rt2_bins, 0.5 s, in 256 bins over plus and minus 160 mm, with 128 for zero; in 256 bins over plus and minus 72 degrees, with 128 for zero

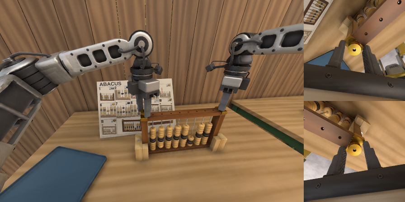R 543 -136 223, 0 0 -100, 93 -38 0, 35. L 414 147 222, 0 0 -100, -58 -82 0, 35. Base. Head 17 27. Camera 127 27 419, 85 27 -45, 30 -95 0

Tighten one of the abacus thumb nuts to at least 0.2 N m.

0 128 128 128 128 128 161 175 128 128 129 128 128 161 173 128 128 128 128 128
